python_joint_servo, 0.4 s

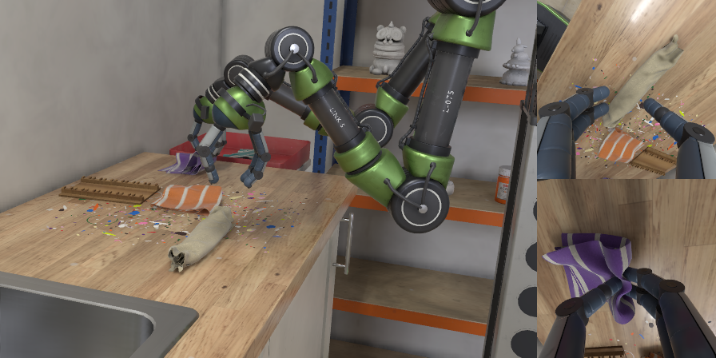R joints -11 24 92 -8 -72 -169, 669 -124 955, 7 0 -100, -100 1 -7, 0, tips 0 -13 145, 12 3 146, -12 2 147. L joints 18 1 142 -10 -99 -167, 429 351 1047, 10 0 -99, 81 58 8, 42, tips 0 30 145, 12 -29 147, -12 -29 147. Torso joints 647. Base. Camera 76 1323 1330, 27 -92 -27, -95 -29 5
right.servo_j([-0.191, 0.415, 1.602, -0.146, -1.265, -2.948])
right.gripper.move(0.000)
right.move_thumb(0.000, -0.013, 0.145)
right.move_index(0.012, 0.003, 0.146)
right.move_middle(-0.012, 0.002, 0.147)
left.servo_j([0.322, 0.017, 2.476, -0.167, -1.722, -2.910])
left.gripper.move(0.042)
left.move_thumb(0.000, 0.030, 0.145)
left.move_index(0.012, -0.029, 0.147)
left.move_middle(-0.012, -0.029, 0.147)
torso.move(0.647)
base.move(0.000, 0.000, 0.000)

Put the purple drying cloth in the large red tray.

right.servo_j([-0.193, 0.461, 1.633, -0.180, -1.302, -2.927])
right.move_thumb(0.000, -0.007, 0.143)
right.move_index(0.012, -0.001, 0.144)
right.move_middle(-0.012, -0.004, 0.145)
